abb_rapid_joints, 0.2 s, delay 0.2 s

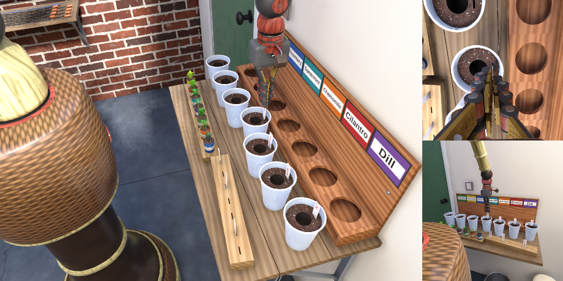R joints 17 32 30 80 0 38 -91, 634 -181 176, 0 0 -100, 96 -27 0, 0. Torso joints 419. Base. Camera 168 -741 722, 32 64 -70, 86 -50 -6
MoveAbsJ [16.7,32.2,30.1,79.6,0.0,37.9,-90.9], vmax, fine, tool0;
g_MoveTo 0.1;
Set_torso [419.0];
Set_base [0.0,0.0,0.0];

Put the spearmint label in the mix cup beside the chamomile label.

MoveAbsJ [16.7,33.1,30.5,79.2,0.0,37.0,-90.8], vmax, fine, tool0;
g_MoveTo 0.0;
Set_base [-0.1,-0.1,0.0];
